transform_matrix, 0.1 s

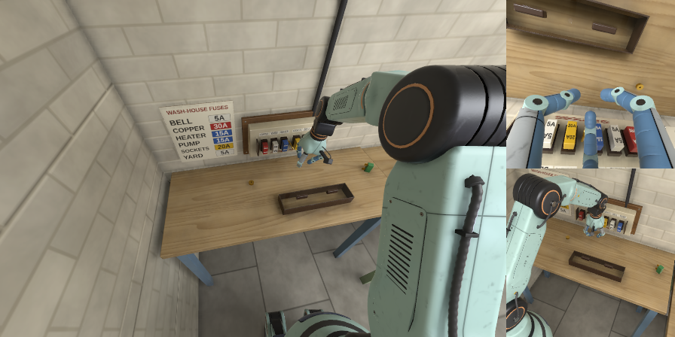R 557 -20 1007, 16 9 -98, 16 98 12, 34, tips 0 -25 146, 21 12 146, -22 12 146. Base. Head -3 48. Camera 50 207 1535, 67 -3 -75, -4 -100 0
matrix: -0.974 0.164 0.159 0.557 0.180 0.979 0.091 -0.020 -0.141 0.118 -0.983 1.007; gripper: 0.034; thumb: 0.000 -0.025 0.146; index: 0.021 0.012 0.146; middle: -0.022 0.012 0.146
base: 0.000 0.000 0.000
head: -0.044 0.842

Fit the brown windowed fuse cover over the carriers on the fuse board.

matrix: -0.864 0.490 0.112 0.540 0.498 0.865 0.061 -0.038 -0.067 0.108 -0.992 0.990; index: 0.022 0.012 0.146; middle: -0.022 0.013 0.146
